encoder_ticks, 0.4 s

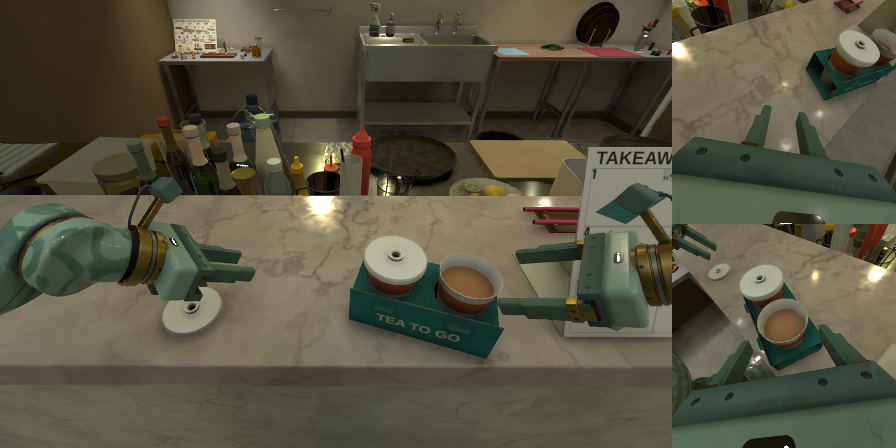R joints 72 89 -76 132 -88 39 -32, 400 -244 141, 46 65 -61, 82 -57 1, 93. L joints 48 60 -49 129 -130 61 -6, 448 147 117, 48 -61 -63, -78 -63 1, 36. Torso joints 430. Base. Head 0 40. Camera 123 0 469, 77 0 -64, 0 -100 0
2867,3062,1182,3548,1044,2493,1679,93,2599,2733,1490,3513,568,2745,1976,36,430,0,0,2048,2049,2502

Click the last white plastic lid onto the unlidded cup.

2867,3062,1182,3548,1043,2493,1680,93,2420,2936,1556,3523,643,2523,2016,36,430,0,0,2048,2049,2502
